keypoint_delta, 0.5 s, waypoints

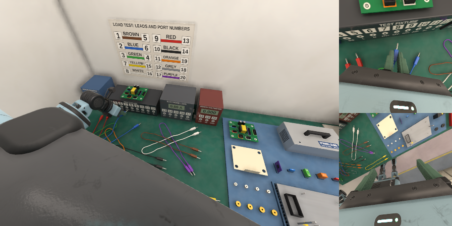R 339 123 117, 0 100 0, 89 0 -46, 110. L -268 546 509, 28 85 44, 83 1 -55, 11. Base. Head 28 47. Camera 616, 0 73 68, 100 0 0

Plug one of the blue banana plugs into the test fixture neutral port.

R500500500 L475518521451499533464498508 B500500500
